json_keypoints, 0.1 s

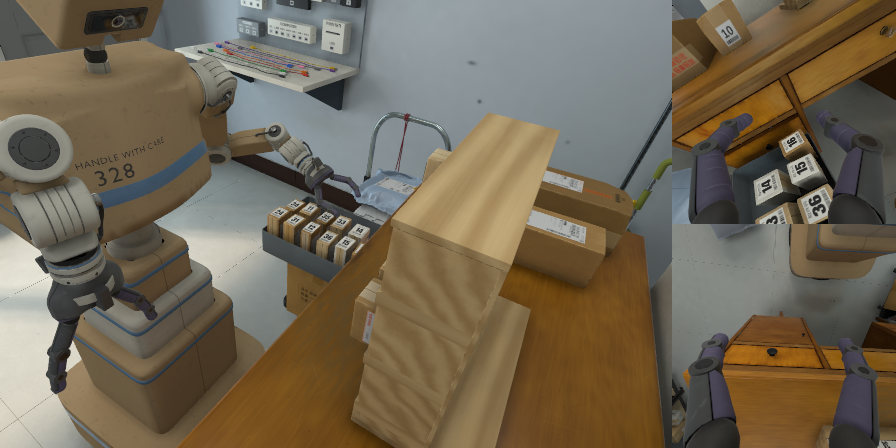R 349 -279 406, 0 0 -100, 0 100 0, 126, tips 0 -74 146, 0 74 147. L 364 439 292, 92 -15 -37, -29 -88 -36, 75, tips 0 46 146, 0 -46 146. Base. Camera 787 -456 915, -36 73 -58, 86 50 8
{"right": {"points": [349.0, -279.4, 526.0, 348.8, -352.5, 406.1, 348.7, -206.4, 406.0], "thumb": [0.0, -74.4, 146.1], "index": [0.0, 73.7, 146.7]}, "left": {"points": [254.3, 457.9, 336.5, 350.4, 397.4, 275.1, 378.4, 481.4, 309.7], "thumb": [0.0, 46.2, 145.7], "index": [0.0, -45.5, 146.3]}, "base": [0.0, 0.0, 0.000]}

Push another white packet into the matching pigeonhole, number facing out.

{"right": {"points": [348.9, -279.5, 526.0, 348.8, -352.6, 406.1, 348.7, -206.5, 406.0], "index": [0.0, 73.6, 146.7]}, "left": {"points": [252.6, 489.0, 325.4, 345.3, 430.0, 257.5, 370.0, 519.4, 280.9], "thumb": [0.0, 46.4, 145.7], "index": [0.0, -45.9, 146.3]}}
